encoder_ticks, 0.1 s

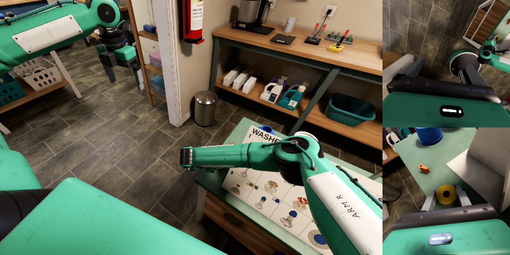R joints 73 -15 -124 68 -131 98 143, 571 66 17, 56 -56 -61, -70 -71 0, 51. L joints 117 73 -101 108 102 -102 35, 501 439 392, -1 0 -100, -1 -100 0, 110. Torso joints 649. Base. Camera 129 35 700, 63 27 -73, 39 -92 0
2880,1875,637,2826,562,3166,3678,51,3375,2883,899,3278,3206,889,2444,110,649,0,0,2048

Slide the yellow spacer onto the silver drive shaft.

2889,1878,643,2838,566,3173,3678,48,3375,2883,899,3278,3206,889,2444,110,649,0,0,2048
